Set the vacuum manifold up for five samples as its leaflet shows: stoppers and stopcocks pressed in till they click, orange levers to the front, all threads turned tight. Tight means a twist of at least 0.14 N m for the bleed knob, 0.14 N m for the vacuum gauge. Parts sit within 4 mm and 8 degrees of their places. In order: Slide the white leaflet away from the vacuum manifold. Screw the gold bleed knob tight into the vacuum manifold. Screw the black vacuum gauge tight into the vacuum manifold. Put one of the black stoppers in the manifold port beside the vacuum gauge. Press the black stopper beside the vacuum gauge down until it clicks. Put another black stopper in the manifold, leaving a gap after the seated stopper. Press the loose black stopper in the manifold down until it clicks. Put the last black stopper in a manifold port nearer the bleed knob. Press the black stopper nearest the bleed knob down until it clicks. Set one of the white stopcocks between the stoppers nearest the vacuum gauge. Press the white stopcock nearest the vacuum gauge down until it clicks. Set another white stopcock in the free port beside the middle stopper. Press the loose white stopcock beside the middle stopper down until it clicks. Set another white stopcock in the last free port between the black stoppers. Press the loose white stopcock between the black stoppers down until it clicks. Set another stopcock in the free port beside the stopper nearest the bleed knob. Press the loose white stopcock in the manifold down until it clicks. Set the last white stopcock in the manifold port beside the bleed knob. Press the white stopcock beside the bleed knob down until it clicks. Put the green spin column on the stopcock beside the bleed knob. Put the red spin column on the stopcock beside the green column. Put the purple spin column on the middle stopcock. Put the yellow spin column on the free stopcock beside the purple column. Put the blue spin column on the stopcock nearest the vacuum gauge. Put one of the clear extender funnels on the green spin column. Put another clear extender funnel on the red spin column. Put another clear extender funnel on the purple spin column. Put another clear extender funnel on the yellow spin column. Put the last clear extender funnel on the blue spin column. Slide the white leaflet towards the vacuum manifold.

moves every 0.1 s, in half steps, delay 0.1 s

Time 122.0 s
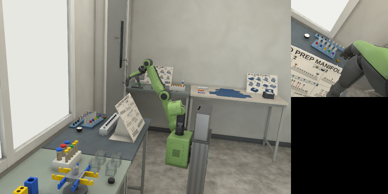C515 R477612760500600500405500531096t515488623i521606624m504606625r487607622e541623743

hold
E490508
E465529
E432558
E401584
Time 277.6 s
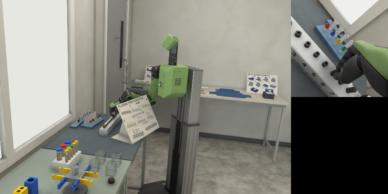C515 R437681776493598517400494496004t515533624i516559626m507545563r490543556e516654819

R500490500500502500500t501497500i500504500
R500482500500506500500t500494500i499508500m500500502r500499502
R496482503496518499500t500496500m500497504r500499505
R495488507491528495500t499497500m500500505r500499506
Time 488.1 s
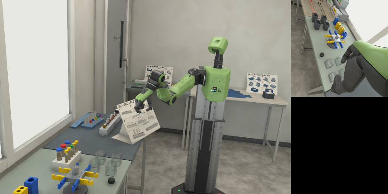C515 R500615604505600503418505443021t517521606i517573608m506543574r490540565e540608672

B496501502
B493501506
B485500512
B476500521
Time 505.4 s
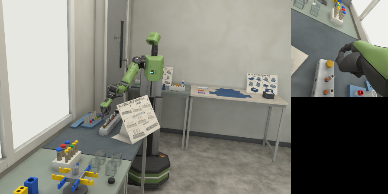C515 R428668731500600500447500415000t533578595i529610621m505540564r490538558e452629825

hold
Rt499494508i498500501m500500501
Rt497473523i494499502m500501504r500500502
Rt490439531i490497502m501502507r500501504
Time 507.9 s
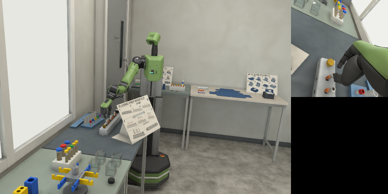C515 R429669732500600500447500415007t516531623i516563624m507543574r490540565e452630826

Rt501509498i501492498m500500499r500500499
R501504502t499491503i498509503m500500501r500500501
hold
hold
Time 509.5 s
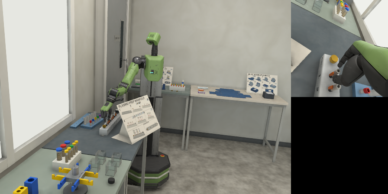C515 R429677732500600500449500414014t515527624i515567626m507544574r490540566e453631826

R505500493
R506500494500498500500
hold
R502496499
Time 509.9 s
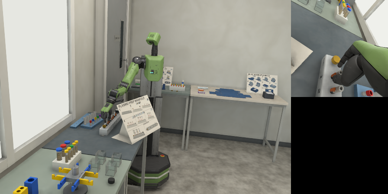C515 R430678731500600500450500413014t515527624i515567626m507544574r490540566e453630825

R500484504
R499474505500502500500
R497474502
R492480493500502500500
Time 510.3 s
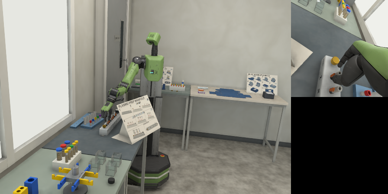C515 R430674731500600500450500414014t515527624i515567626m507544574r490540566e453630826

R485490486
R481498483
R487502489
hold
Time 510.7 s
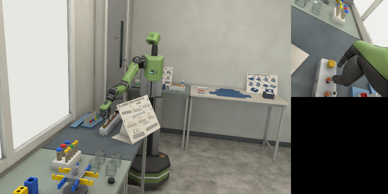C515 R427672729500600500449500414014t515527624i515567626m507544574r490540566e452625822

hold
hold
hold
hold
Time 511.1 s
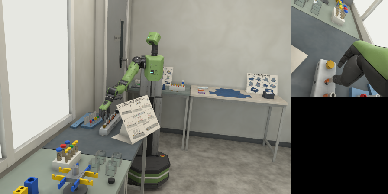C515 R427672729500600500449500414014t515527624i515567626m507544574r490540566e452625822

hold
R500502500
hold
R500500500
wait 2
R509500511
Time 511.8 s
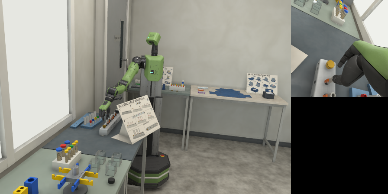C515 R427673729500600500449500414014t515527624i515567626m507544574r490540566e452625822

R516500521
R515506519
R509512511
R505522504
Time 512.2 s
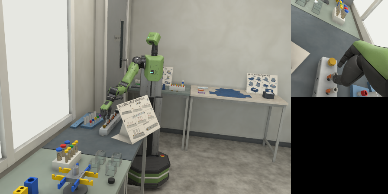C515 R429673732500600500449500414014t515527624i515567626m507544574r490540566e452631826

R502526499
R503518494500498500500
R504506491500496500500
R507502492
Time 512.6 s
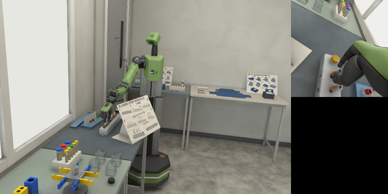C515 R430678731500600500450500413014t515527624i515567626m507544574r490540566e453630825

R505500493500498500500
hold
R502496499
R502486503
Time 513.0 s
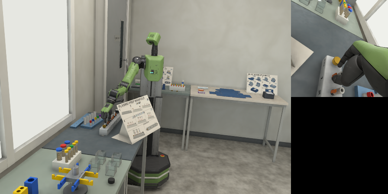C515 R430678730500600500451500413014t515527624i515567626m507544574r490540566e454629824

R501474506500502500500
R497474502
R491480496500502500500
R482490489500502500500
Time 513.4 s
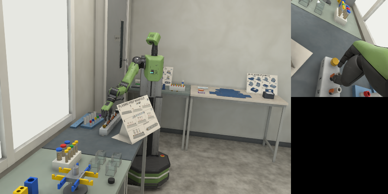C515 R430673730500600500450500413014t515527624i515567626m507544574r490540566e453629824

R477500488500502500500
R483502491
hold
hold
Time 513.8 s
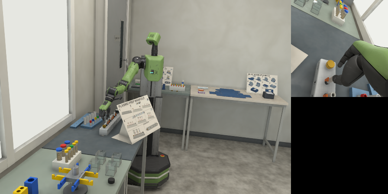C515 R426673728500600500449500414014t515527624i515567626m507544574r490540566e452625822

hold
R501506502
R499512503
R499516503
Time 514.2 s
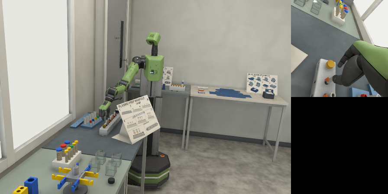C515 R426673729500600500449500414014t515527624i515567626m507544574r490540566e452626823

R498518504
R498524504
R496530505
R496536505
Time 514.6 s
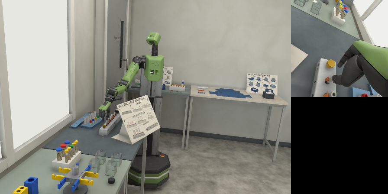C515 R426674729500600499449499414013t515527624i515567626m507544574r490540566e452625822

R495540507t500499501
R493546508
R493552508
R492554509t500498502
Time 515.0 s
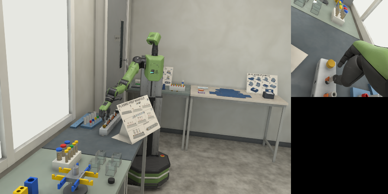C515 R427674729500600499449499414013t515528623i515567626m507544574r490540566e452624822

hold
Rt501497502
R492554509
R492552509t501492502i500504500
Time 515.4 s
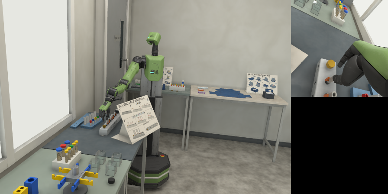C515 R427674729500600499449499414013t514528624i515567626m507544574r490540566e452624822

R492536507503500501500t501488501i500506500
R496520505t502487501
R497502502t502486501
R500484507501502502500t502486501
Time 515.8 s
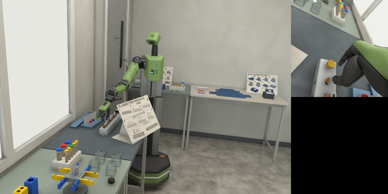C515 R426674729501600501449501414024t515520625i515573626m507544574r490540566e452625822

R490472527498510501500t501493500
R477478552498518501500t499503500
R464496578498526501500t499506500
R454506593501532502500t499506500
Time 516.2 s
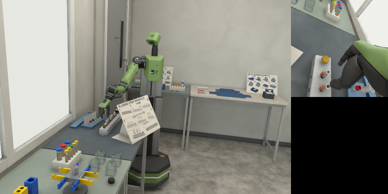C515 R422670739500600500439500421027t516516625i515573626m507544574r490540566e447634831

R453512599503534501500
R455514598503536501500t500502499
R457514594501536502500
R459514588503538501500
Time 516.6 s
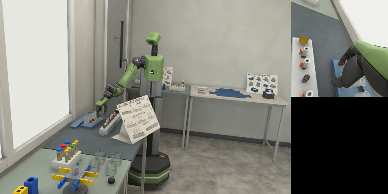C515 R413673760499600501420499439023t515520624i515573626m507544574r490540566e437642847

R461516580503538501500
R465518571503536501500
R472522560503532501500
R479522544502526499500
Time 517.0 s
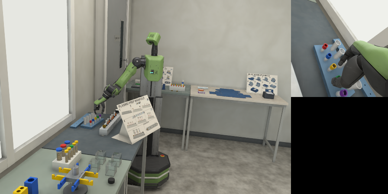C515 R405677775499600503407500462023t515520624i515573626m507544574r490540566e431644857

R487514526500514500500
hold
hold
hold
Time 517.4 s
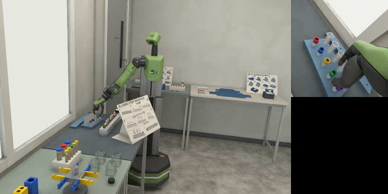C515 R404679778499600502405500468023t515520624i515573626m507544574r490540566e430644859

R500518500502496499500t500508500i500491500
R502534499500492500500t499511500i500487500
R503534501500492500500t500511500i501487500
R501526502500494500500t500509500
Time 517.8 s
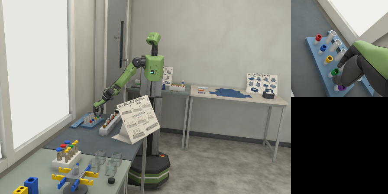C515 R404684779499600503407500464008t515530624i515562626m507544574r490540566e430646860

R500514500500496500500t500502500i500495499
Rt500505498i501491497m500500498r500500498
Rt501510496i502486495m500500497r500500497
Rt501513496i502487495m500500497
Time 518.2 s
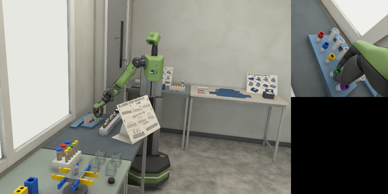C515 R404686778499600503407500463005t515531624i516559625m507544572r490540564e430646861

Rt501514496i502487496m500500497r500500497
Rm500500497r500500497
Rm500500497
R502496499m500500497r500500497
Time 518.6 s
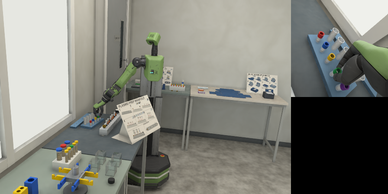C515 R404686779499600503407500463005t515532624i516559626m507544569r490540561e430646861

R502480499500504500500
R502462496500508500500t502513496m500500497r500501497
R511456482500498500500
R521458465500484500500m500500497r500501498
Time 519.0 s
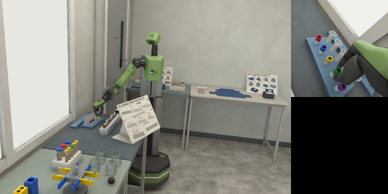C515 R405680777499600503407500464005t515532624i516559626m507544565r490541558e430645858

R529466451500474500500
R533468442500468500500
R535470436500468500500i502486495m500501499r500501499
R538470434500468500500
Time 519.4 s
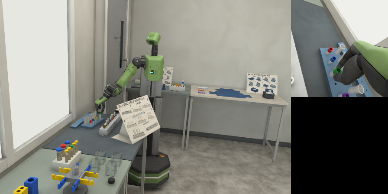C515 R411673765498600503416500445005t515532624i516559626m507544563r490542556e435643850

R542468429500466500500
R545468426500466500500
R545468421498466501500
R545470418498468501500
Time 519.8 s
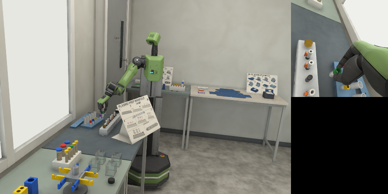C515 R420666749498600503433500426005t515532624i516559626m507545563r490543556e443638838

R543474427500472500500
R537480437500476500500
R529490451498482501500
R523498464497486499500
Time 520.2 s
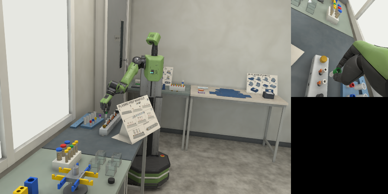C515 R428662735497600502448500415005t515532624i516559626m507545563r490543556e450631827

R513502479
hold
R500500500500500500500
hold
hold
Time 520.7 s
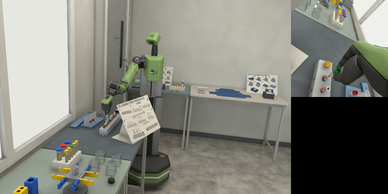C515 R429662733497600502450500413005t515532624i516559626m507545563r490543556e451629825

hold
R498500501
R497502502
R499504503
R501508502
R500510500
